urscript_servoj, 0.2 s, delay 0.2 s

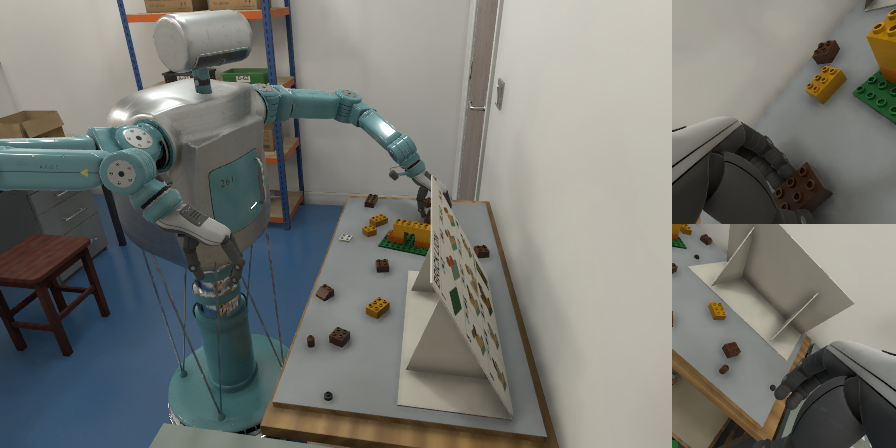R joints 59 110 -45 137 90 -50 21, 373 -370 226, 0 0 -100, 97 26 0, 43, tips 15 18 125, 21 76 125, 4 76 125. L joints 80 63 -91 94 50 -47 53, 574 366 36, 0 1 -100, -100 -7 0, 32, tips 16 -23 124, 21 -71 125, 4 -70 125. Torso joints 271. Base. Camera 855 -857 659, -40 79 -47, 90 43 -4
servoj([1.0231, 1.9271, -0.7908, 2.3881, 1.5781, -0.8653, 0.3729]) # right
rq_move(139) # right
set_thumb([0.015, 0.018, 0.125]) # right
set_index([0.021, 0.076, 0.125]) # right
set_middle([0.004, 0.076, 0.125]) # right
servoj([1.4038, 1.0913, -1.5887, 1.6443, 0.8665, -0.8152, 0.9220]) # left
rq_move(169) # left
set_thumb([0.016, -0.023, 0.124]) # left
set_index([0.021, -0.071, 0.125]) # left
set_middle([0.004, -0.070, 0.125]) # left
set_torso([0.271])
set_base([0.000, 0.000, 0.0000])

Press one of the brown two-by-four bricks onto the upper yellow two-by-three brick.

servoj([1.0236, 1.9285, -0.7920, 2.3884, 1.5790, -0.8640, 0.3719]) # right
set_middle([0.004, 0.077, 0.125]) # right
servoj([1.4225, 1.1019, -1.5779, 1.6780, 0.8757, -0.8496, 0.9230]) # left
rq_move(216) # left
set_thumb([0.016, -0.027, 0.123]) # left
set_index([0.021, -0.068, 0.124]) # left
set_middle([0.004, -0.066, 0.125]) # left
set_base([0.000, 0.000, -0.0002])
